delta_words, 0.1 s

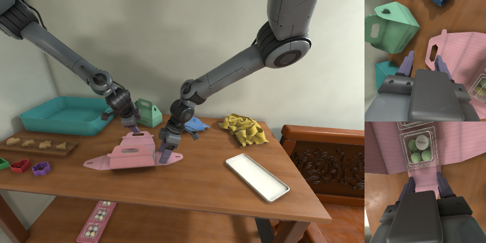R -62 457 542, -34 94 -6, -16 0 99, 57. L -198 400 683, 9 81 58, 12 57 -82, 55. Base. Camera 474, 2 48 88, 100 -4 0

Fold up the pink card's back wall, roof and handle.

R right 1 down 5 near 2 tipaway 0 close 1 L left 1 down 14 away 9 tipnear 9 ccw 2 tipleft 2 open 35 B500500500
